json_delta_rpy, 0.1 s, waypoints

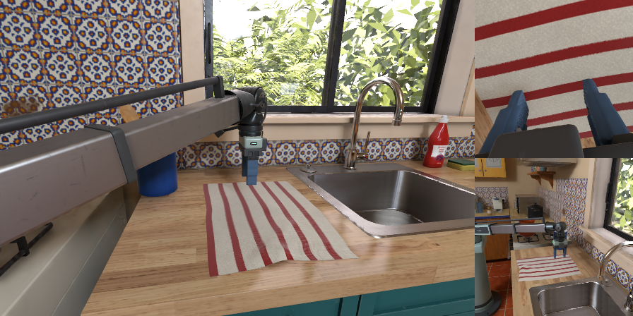R 764 -713 63, 0 0 -100, -100 3 0, 61. Camera 139 -561 292, 95 -18 -26, -18 -98 2

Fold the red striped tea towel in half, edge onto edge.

{"arm": {"position": {"x": 85.1, "y": 9.9, "z": -13.3}, "rotation": {"roll": 0.3, "pitch": -0.5, "yaw": 0.5}}}
